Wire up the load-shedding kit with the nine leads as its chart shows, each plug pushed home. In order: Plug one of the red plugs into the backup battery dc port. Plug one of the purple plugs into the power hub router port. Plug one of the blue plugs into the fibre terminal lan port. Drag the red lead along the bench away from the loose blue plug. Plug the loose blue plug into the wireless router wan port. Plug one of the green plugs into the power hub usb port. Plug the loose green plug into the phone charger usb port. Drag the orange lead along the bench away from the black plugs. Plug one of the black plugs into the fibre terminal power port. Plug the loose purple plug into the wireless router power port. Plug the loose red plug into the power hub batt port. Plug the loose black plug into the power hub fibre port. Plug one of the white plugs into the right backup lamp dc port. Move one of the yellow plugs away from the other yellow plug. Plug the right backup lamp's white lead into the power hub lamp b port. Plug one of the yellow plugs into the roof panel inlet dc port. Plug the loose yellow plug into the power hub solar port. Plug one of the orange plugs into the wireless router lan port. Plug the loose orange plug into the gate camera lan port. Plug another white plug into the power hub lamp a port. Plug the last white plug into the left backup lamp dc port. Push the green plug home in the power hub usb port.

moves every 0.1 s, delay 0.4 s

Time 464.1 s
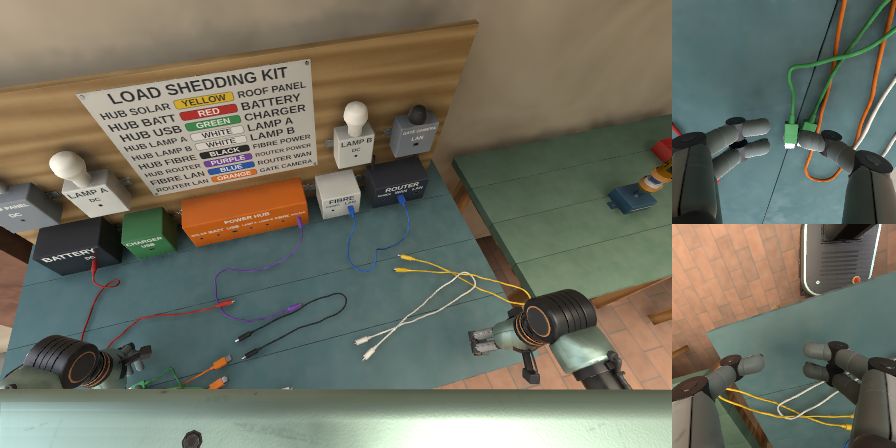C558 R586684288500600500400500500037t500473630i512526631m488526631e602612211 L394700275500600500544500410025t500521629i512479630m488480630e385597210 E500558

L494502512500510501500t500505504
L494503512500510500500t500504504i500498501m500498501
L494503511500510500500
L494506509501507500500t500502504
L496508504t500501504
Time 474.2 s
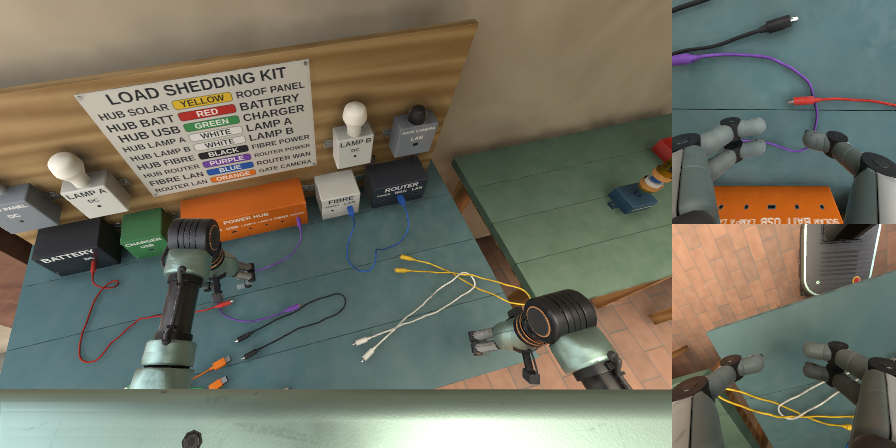C558 R586684288500600500400500500037t500473630i512526631m488526631e601612210 L436687320499600500402499482036t500527629i512474630m488474630e434629240 E500558

L475495457500507500500
L476495459499506500500
L480496466499505500500
L486497476500504500500
L493499487
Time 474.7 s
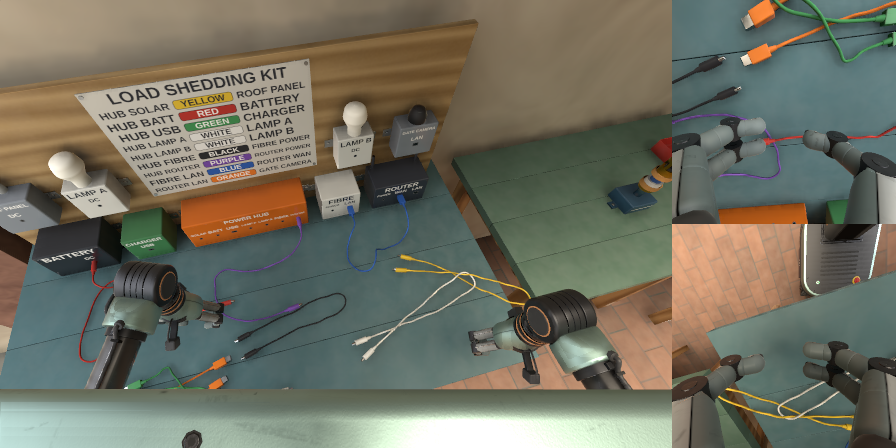C558 R586684288500600500400500500037t500473630i512526631m488526631e602612211 L422685298500600501400500495036t500527629i512474630m488474630e413621219 E500558

hold
L500499500
hold
hold
hold
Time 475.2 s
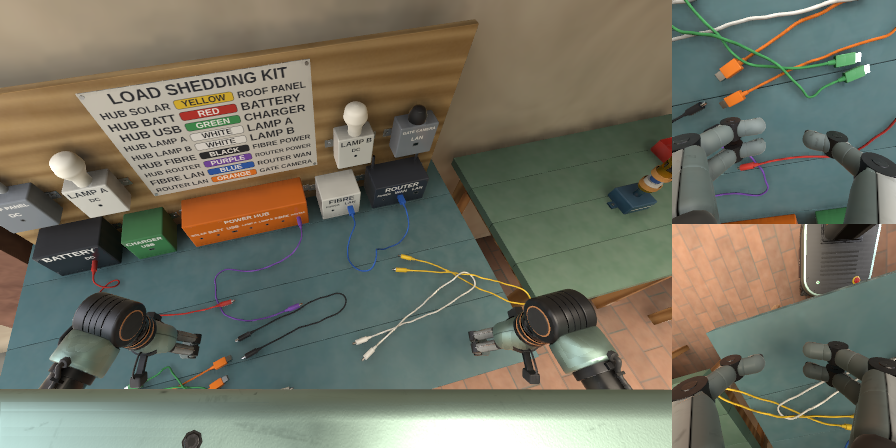C558 R586684288500600500400500500037t500473630i512526631m488526631e602612211 L416684288500600500400500500036t500527629i512474630m488474630e399611211 E500558

L497501496500491500500
L493503493500481500500
L490504489500473500500
L488505487500467500500
L488505487500465500500
L488505487500465500500
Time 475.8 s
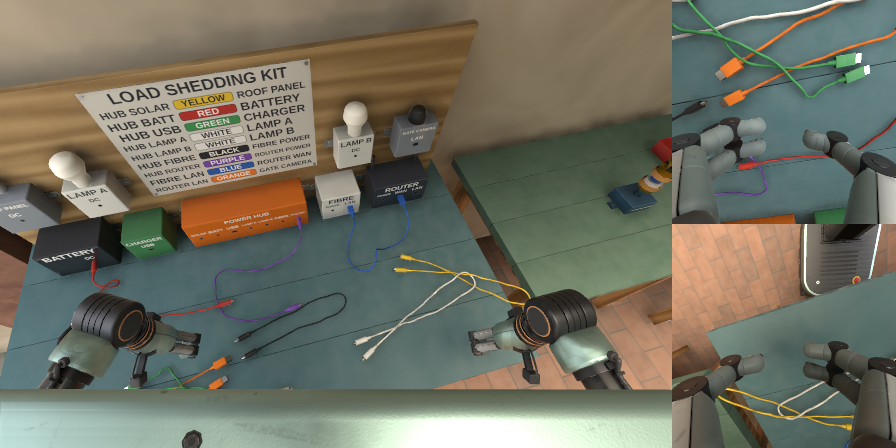C558 R586684288500600500400500500037t500473630i512526631m488526631e602612211 L415685287500600500400500492036t500527629i512474630m488474630e397609211 E500558

L488505486500464500500
L489504487501465500500
L489504487501464500500
L488505487500465500500
L488505487500465500500
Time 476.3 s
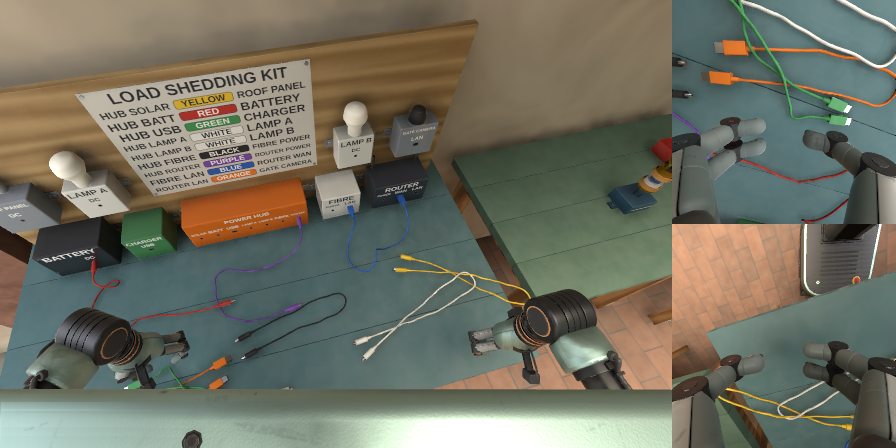C558 R586684288500600500400500500037t500473630i512526631m488526631e602612211 L409687280500600500422500437036t500527629i512474630m488474630e389601209 E500558

L488505487500464500500
L488505487500464500500
L489505487500466500500
L491504489500472500500
L493502492500479500500
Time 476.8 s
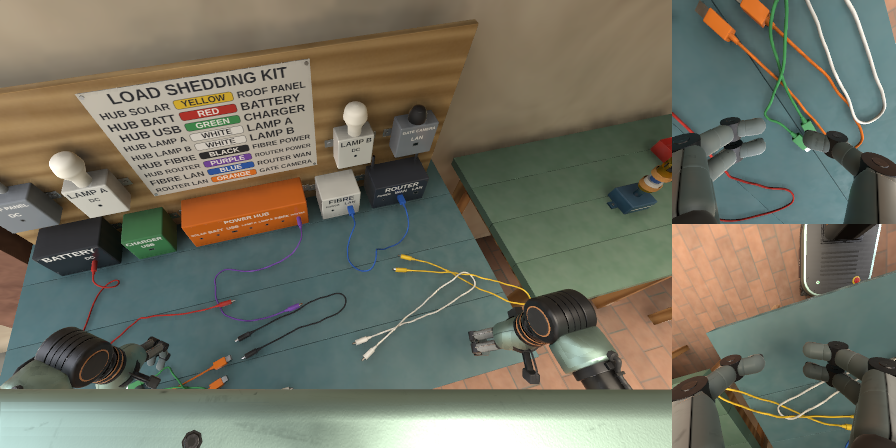C558 R586684288500600500400500500037t500473630i512526631m488526631e602612211 L403690274500600500476500403036t500527629i512474630m488474630e382592208 E500558

L496501496500488500500
L499500498
hold
hold
hold
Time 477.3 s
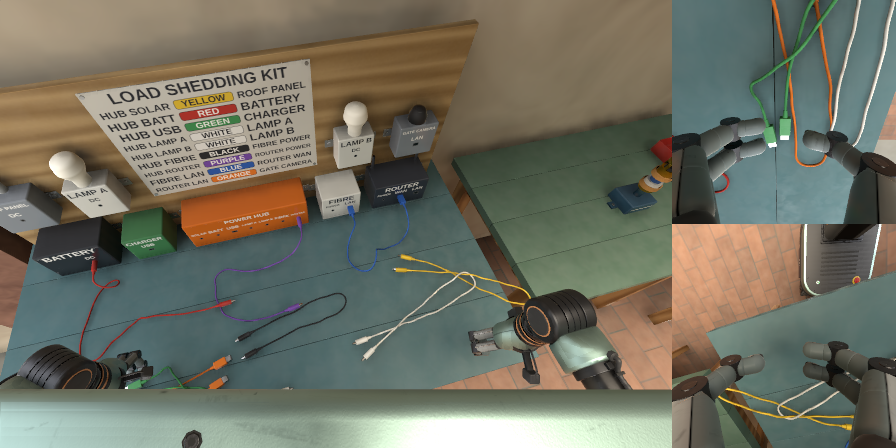C558 R586684288500600500400500500037t500473630i512526631m488526631e602612211 L398692268500600500526500403036t500527629i512474630m488474630e378586209 E500558

hold
hold
L501499500
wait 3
L491503497501501500500t500498500
L481507494t500493498i500505499m500504499
L474510492500502500500t500496500i500503500m500503500
L474510492t500496499i500504499m500504499
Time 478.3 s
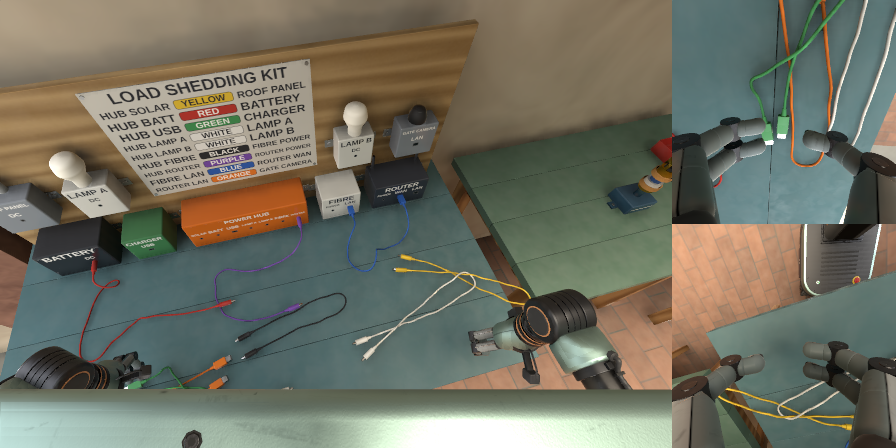C558 R586684288500600500400500500037t500473630i512526631m488526631e602612211 L398692268500600500527500404036t500527629i512474630m488474630e378586208 E500558

L474510492500502500500t500489495i500509496m500509496
L475511492t500501500i500501500m500501500
L483513495t500496499i500506499m500506499
L493514497t500505503i500497502m500497502
L503511499i500497502
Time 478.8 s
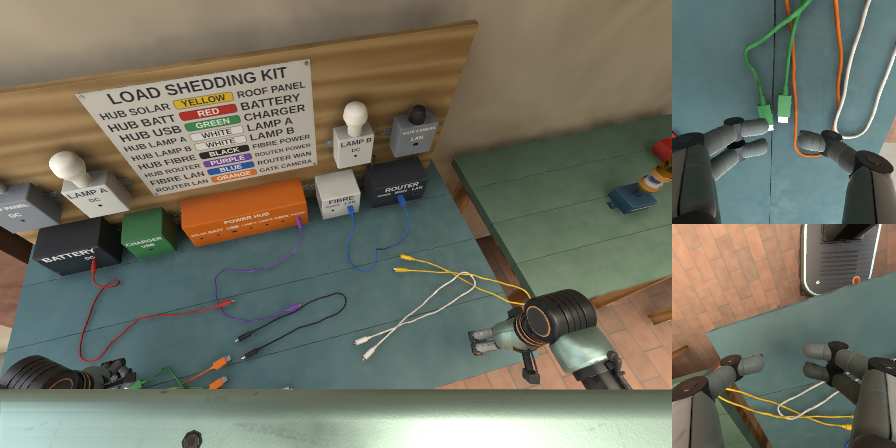C558 R586684288500600500400500500037t500473630i512526631m488526631e602612211 L388697265500600500525500403026t500521628i512478630m488478630e374581211 E500558

L509507501t500504502
L513503504
L515501504
L516500504m500500501
L517500504t500502502
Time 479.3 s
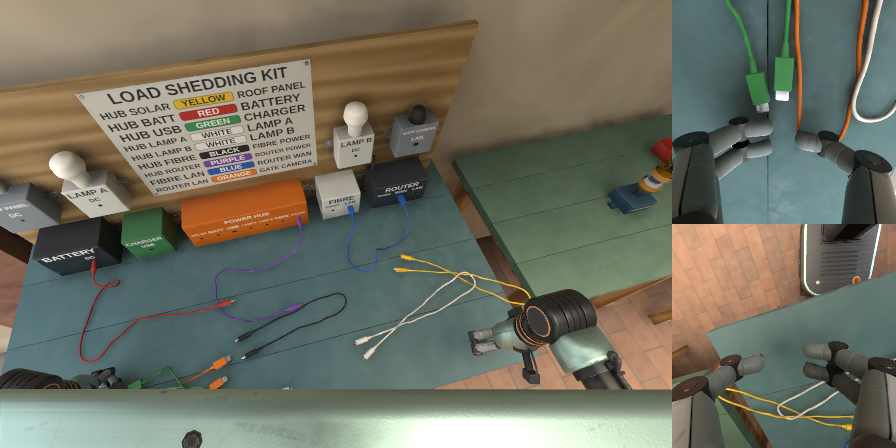C558 R586684288500600500400500500037t500473630i512526631m488526631e602612211 L383703264500600500524500403024t500521629i512480630m488480630e379588209 E500558

L517500504
L517500504t500502502
L517500504t500502502
L516501504
L513502505t500502502
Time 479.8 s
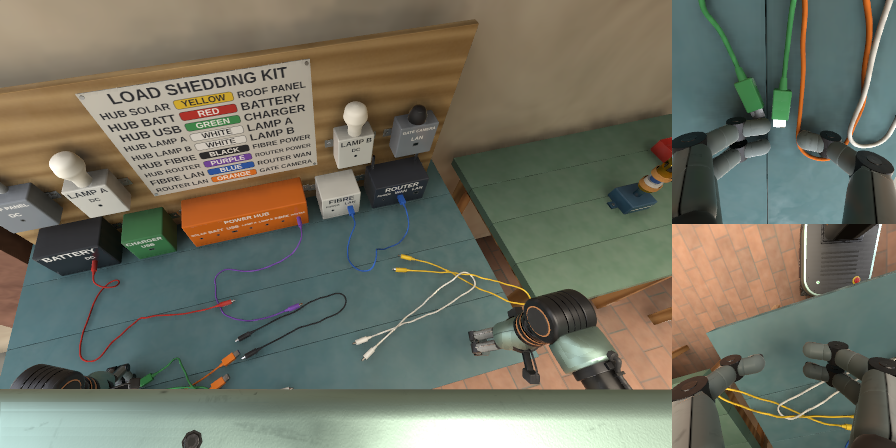C558 R586684288500600500400500500037t500473630i512526631m488526631e602612211 L390704265500600500524500403025t500521628i512479631m488479631e384593206 E500558

L511504504
L507503503
Lt500503504
hold
hold
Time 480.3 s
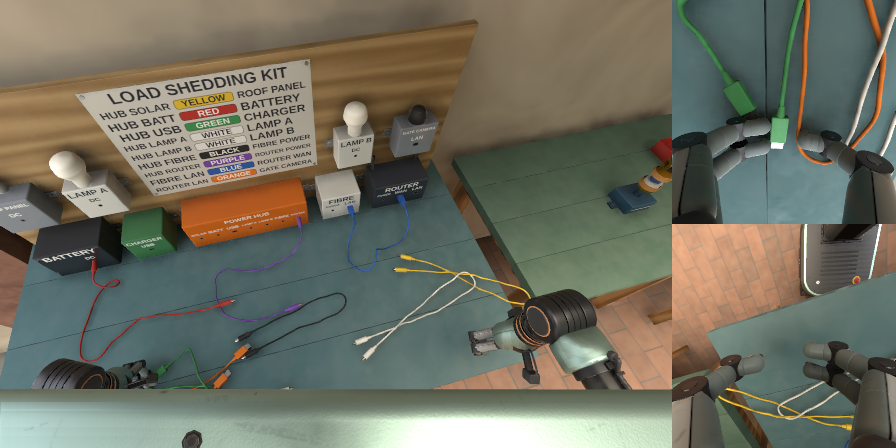C558 R586684288500600500400500500037t500473630i512526631m488526631e602612211 L397704268500600500524500403025t500521628i512479631m488479631e389598205 E500558

Lt500504504
Lt500504505
L501502501
L501500501
L503499501501501500500t500505505
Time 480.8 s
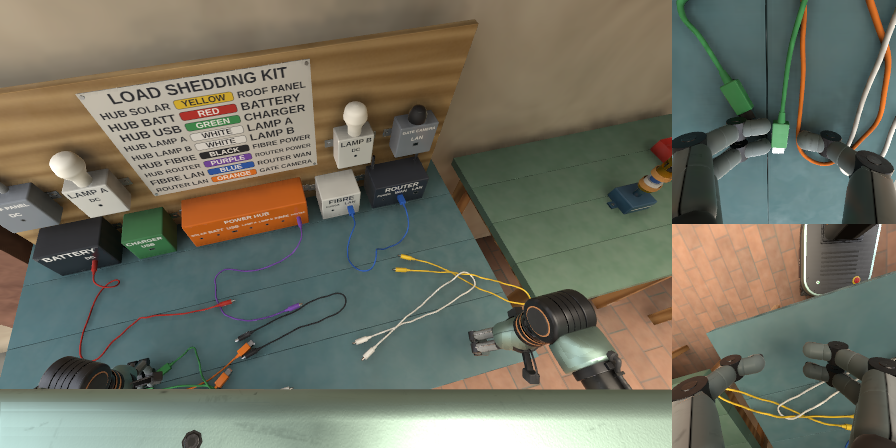C558 R586684288500600500400500500037t500473630i512526631m488526631e602612211 L398704268500600500524500403025t500521628i512479631m488479631e390599205 E500558

L506500502501502500500
L508501502500503500500
L509501502500504500500
L508502502
L505505501
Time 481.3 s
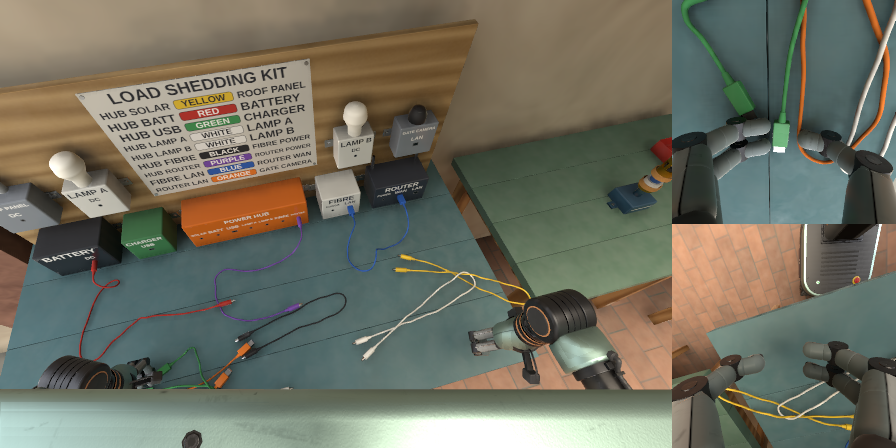C558 R586684288500600500400500500037t500473630i512526631m488526631e602612211 L399703268500600500522500402026t500522630i512479631m488479631e390599204 E500558

L502506500
Lt500503503
hold
L502504501500500500500t500503503
hold
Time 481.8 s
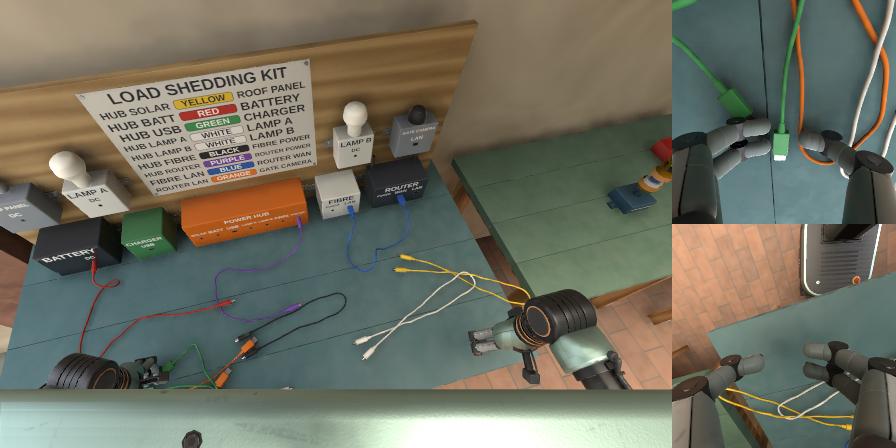C558 R586684288500600500400500500037t500473630i512526631m488526631e602612212 L401704269500600500518500402027t500523630i512479631m488479631e392601204 E500558

hold
L501502501t500502503
L501500501500501500500
L500500505500503500500
L500501509501504500500
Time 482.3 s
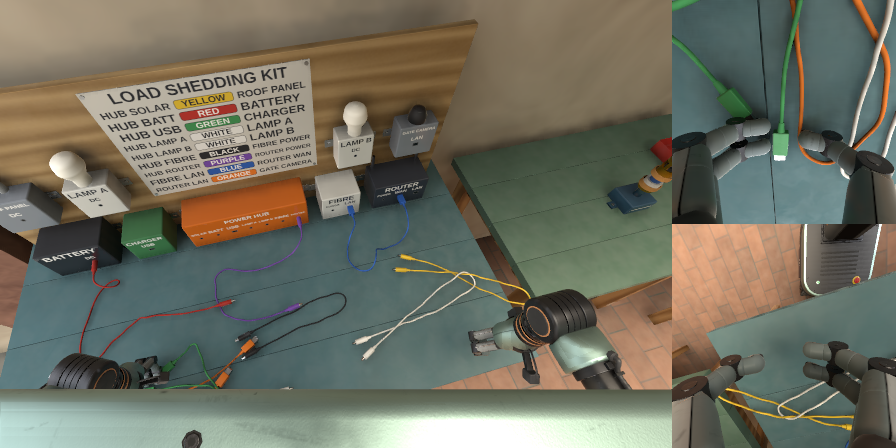C558 R586684288500600500400500500037t500473630i512526631m488526631e602612211 L401704269500600500517500402027t500523629i512479630m488479631e392601204 E500558

L499501511501505500500
L498502512501505500500t500499501
L498502513500505500500t500498501
L498502513500505500500t500497500
L498502512501506500500t500496500
